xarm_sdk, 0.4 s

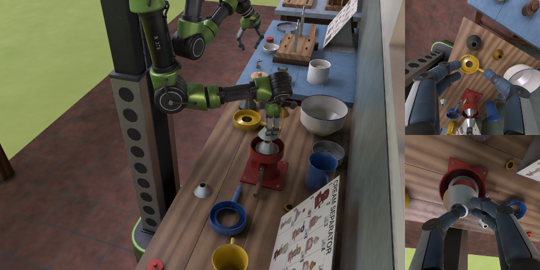R 400 -15 234, 2 -5 -100, 36 -93 5, 4, tips 0 -17 145, 12 4 145, -12 4 145. L 204 441 350, 0 0 -100, 94 34 0, 40, tips 0 29 146, 12 -28 146, -12 -28 146. Base. Camera 540 -1064 1041, -29 73 -62, 94 34 -3
right.set_servo_cartesian([400.0, -15.0, 233.5, 177.0, 0.1, 21.1])
right.set_gripper_position(25)
right.move_thumb(0.0, -16.6, 144.8)
right.move_index(11.5, 4.0, 145.4)
right.move_middle(-11.5, 4.4, 145.3)
left.set_servo_cartesian([203.7, 440.9, 350.0, -179.9, 0.1, 110.1])
left.set_gripper_position(271)
left.move_thumb(0.0, 29.2, 145.6)
left.move_index(11.5, -28.1, 146.4)
left.move_middle(-11.5, -28.1, 146.4)
base.move(0.0, 0.0, 0.0)

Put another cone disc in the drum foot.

right.set_servo_cartesian([400.0, -14.8, 233.1, 176.9, 0.1, 21.1])
right.set_gripper_position(122)
right.move_thumb(0.0, -25.4, 144.9)
right.move_index(11.5, 15.2, 145.7)
right.move_middle(-11.5, 15.6, 145.6)
left.move_thumb(0.0, 29.5, 145.7)
left.move_index(11.5, -28.0, 147.1)
left.move_middle(-11.5, -28.0, 147.1)
base.move(0.0, 0.1, 0.0)
